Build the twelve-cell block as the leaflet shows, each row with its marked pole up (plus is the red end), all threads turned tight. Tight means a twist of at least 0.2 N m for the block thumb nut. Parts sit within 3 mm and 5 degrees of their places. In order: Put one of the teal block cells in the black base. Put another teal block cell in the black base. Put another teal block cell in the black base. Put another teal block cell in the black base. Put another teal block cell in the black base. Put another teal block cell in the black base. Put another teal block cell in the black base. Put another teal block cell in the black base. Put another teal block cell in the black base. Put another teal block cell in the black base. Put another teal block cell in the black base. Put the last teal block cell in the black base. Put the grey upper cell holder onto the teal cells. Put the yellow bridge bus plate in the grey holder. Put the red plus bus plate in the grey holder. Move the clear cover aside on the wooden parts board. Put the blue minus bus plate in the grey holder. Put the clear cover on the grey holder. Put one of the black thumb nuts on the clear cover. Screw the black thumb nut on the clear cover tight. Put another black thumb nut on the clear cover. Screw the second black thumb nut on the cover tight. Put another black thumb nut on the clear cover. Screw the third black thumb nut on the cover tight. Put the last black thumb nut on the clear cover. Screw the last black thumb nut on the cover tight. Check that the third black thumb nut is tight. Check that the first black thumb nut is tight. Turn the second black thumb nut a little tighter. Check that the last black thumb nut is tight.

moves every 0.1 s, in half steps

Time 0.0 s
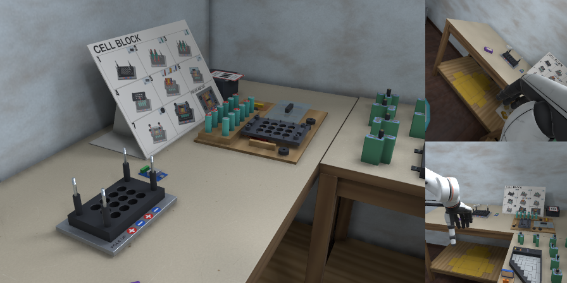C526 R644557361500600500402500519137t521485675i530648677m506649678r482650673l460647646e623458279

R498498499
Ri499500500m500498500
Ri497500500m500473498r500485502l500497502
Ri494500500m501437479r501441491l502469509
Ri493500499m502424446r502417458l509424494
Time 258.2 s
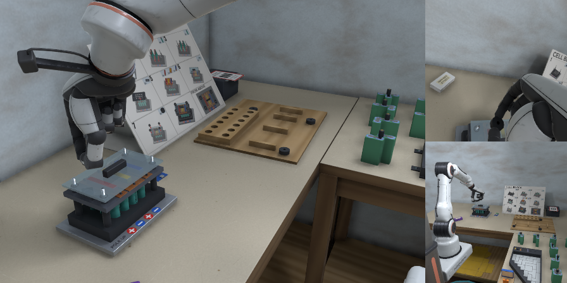C526 R443584403490599495452500588010t525545654i525586656m509564588r485561579l469560572e565488349

R464526467498502502500
R487530487
R500518498
hold
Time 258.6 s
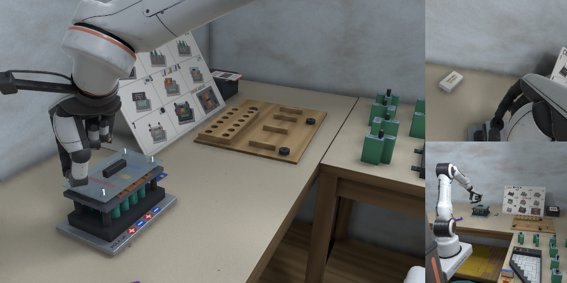C526 R440590400490599494453500588010t525545654i525586656m509564588r485561579l469560572e560490349

hold
hold
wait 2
R504498502
R506498502
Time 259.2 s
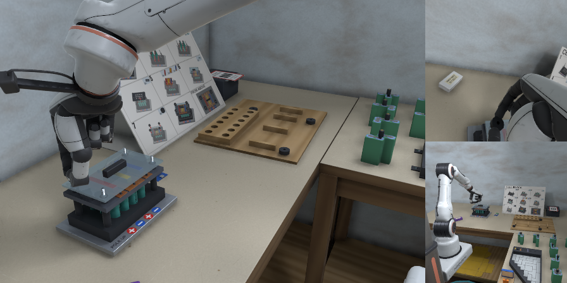C526 R440590400489599494453500588010t525545654i525586656m509564588r485561579l469560572e560490349

hold
hold
hold
R502502500
R502506500
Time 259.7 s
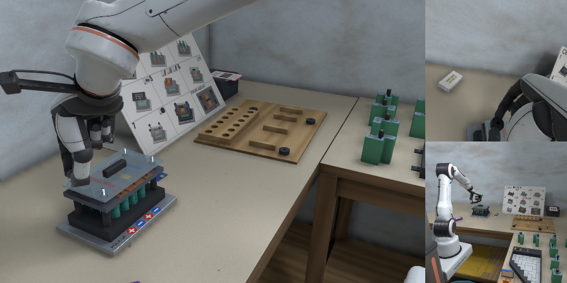C526 R440590400489599494453500588010t525545654i525586656m509564588r485561579l469560572e560490349

R502510500
R502510500
R502508500
R502504500
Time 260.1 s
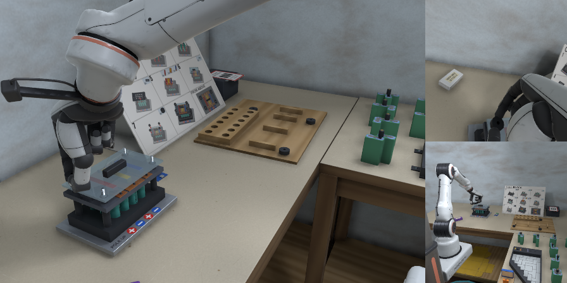C526 R440592400489599494453500588009t525545654i525587656m509564588r485561579l469560572e559490349

hold
hold
hold
Rt501505499i501494498
Rt500501500i500499500
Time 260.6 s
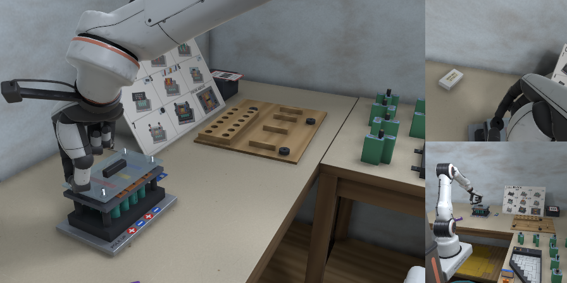C526 R440593400489599494453500588010t525544654i525587657m509564588r485561579l469560572e559490349

Rt500499500i500501500
Rt500499499i500501499
Rt500498499i500502499
R504498500t500498500i500502500
Rt500497500i500503500
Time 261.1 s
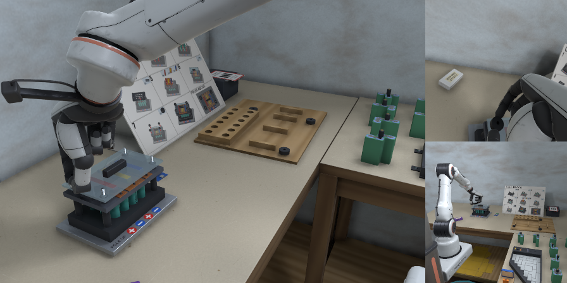C526 R440593400489599494453500588014t524541654i525590656m509564588r485561579l469560572e559490349

Rt500499500i499503500m500499502r500499501l500499501
Rm500499508r500500505l501497504
Rm500497510r500498505l502496506
R502496502502500500500t500500501m500498510r501498509l501498507
